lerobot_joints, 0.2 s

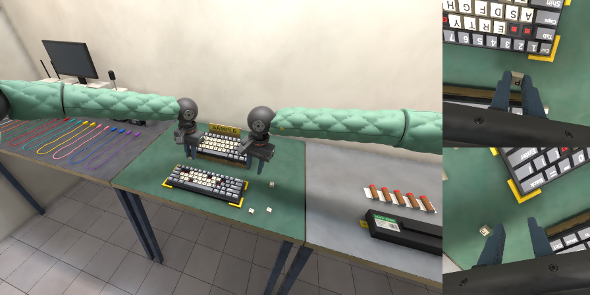R joints 91 32 -98 110 -93 82 -78, 701 -19 74, 0 1 -100, 41 91 1, 34. L joints 100 49 -112 108 92 -74 42, 752 244 62, 0 0 -100, 27 96 0, 16. Torso joints 604. Camera 150 16 577, 79 13 -60, 16 -99 0
{"right_j1.pos": 90.8, "right_j2.pos": 32.0, "right_j3.pos": -98.0, "right_j4.pos": 109.6, "right_j5.pos": -92.6, "right_j6.pos": 82.1, "right_j7.pos": -77.9, "right_grip.pos": 31, "left_j1.pos": 100.4, "left_j2.pos": 48.8, "left_j3.pos": -111.9, "left_j4.pos": 107.6, "left_j5.pos": 91.7, "left_j6.pos": -74.4, "left_j7.pos": 41.9, "left_grip.pos": 15, "t1.pos": 603.8}

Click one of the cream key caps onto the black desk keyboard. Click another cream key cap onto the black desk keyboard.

{"right_j1.pos": 91.2, "right_j2.pos": 33.3, "right_j3.pos": -98.6, "right_j4.pos": 105.4, "right_j5.pos": -91.6, "right_j6.pos": 81.7, "right_j7.pos": -79.5, "right_grip.pos": 31, "left_j1.pos": 100.7, "left_j2.pos": 46.6, "left_j3.pos": -111.6, "left_j4.pos": 111.1, "left_j5.pos": 91.4, "left_j6.pos": -74.4, "left_j7.pos": 49.0, "left_grip.pos": 0, "t1.pos": 603.6}
